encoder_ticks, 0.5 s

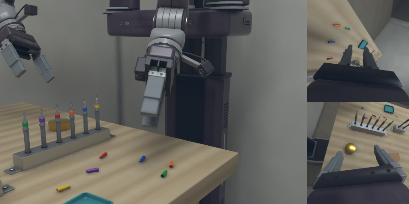R joints 15 49 16 95 63 49 2, 468 -141 141, 7 68 -73, 94 20 28, 94. L joints 0 22 69 77 22 -34 -85, 519 239 100, 67 21 -71, 60 39 69, 34. Torso joints 805. Camera 982 553 251, -81 -54 -22, -55 83 -1
2217,2603,2233,3130,2764,2607,2070,94,2053,2301,2834,2922,2298,1662,1081,34,805

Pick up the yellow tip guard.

2217,2603,2233,3130,2764,2608,2070,94,2042,2564,2722,2525,2350,2028,1468,34,805
